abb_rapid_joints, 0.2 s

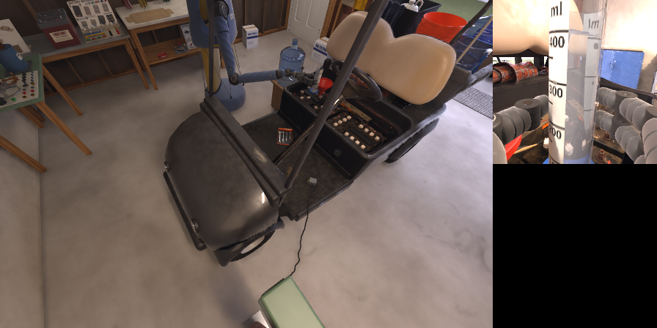R joints 19 32 -13 90 18 -24 117, 1021 -562 764, 95 -30 0, -30 -95 1, 50, tips 0 -39 176, 15 33 178, -15 34 178. Torso joints 515. Base. Camera 686 -2346 1822, -10 58 -81, 99 17 0
MoveAbsJ [19.1,32.4,-12.6,89.5,18.1,-24.4,117.3], vmax, fine, tool0;
g_MoveTo 50.2;
Set_thumb [0.0,-39.2,176.3];
Set_index [15.2,33.5,178.1];
Set_middle [-15.2,33.7,178.2];
Set_torso [515.4];
Set_base [0.0,0.0,0.0];

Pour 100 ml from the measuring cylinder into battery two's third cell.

MoveAbsJ [21.6,32.2,-15.7,87.9,18.0,-26.6,113.2], vmax, fine, tool0;
g_MoveTo 35.4;
Set_thumb [0.0,-12.0,168.6];
Set_index [15.2,9.2,171.2];
Set_middle [-15.2,9.3,171.3];
Set_base [-0.1,0.2,0.0];
